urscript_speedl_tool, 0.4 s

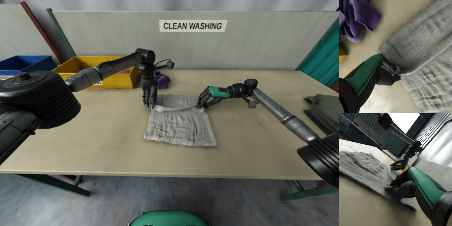R 158 382 419, -58 81 1, -81 -58 2, 0, tips 17 38 126, 25 52 126, 4 48 126, -12 47 122, -28 49 109. L -82 380 421, -1 76 -66, -1 -66 -76, 0, tips 15 -38 125, 19 -53 126, 4 -49 126, -12 -47 122, -28 -49 109. Base. Head 0 34. Camera 1230, 0 72 70, 100 0 0

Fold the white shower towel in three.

speedl(in_tool([-0.007, -0.002, 0.002, -0.01, 0.01, 0.00]), a=5) # right
rq_move(255) # right
set_thumb([0.000, 0.000, 0.000]) # right
set_index([0.000, 0.000, 0.000]) # right
set_middle([0.000, 0.000, 0.000]) # right
set_ring([0.000, 0.000, 0.000]) # right
set_little([0.000, 0.000, 0.000]) # right
speedl(in_tool([0.000, -0.008, -0.002, -0.01, 0.00, 0.00]), a=5) # left
rq_move(255) # left
set_thumb([0.000, 0.000, 0.000]) # left
set_index([0.000, 0.000, 0.000]) # left
set_middle([0.000, 0.000, 0.000]) # left
set_ring([0.000, 0.000, 0.000]) # left
set_little([0.000, 0.000, 0.000]) # left
set_base([0.000, 0.000, 0.000])
set_head([0.00, 0.00])
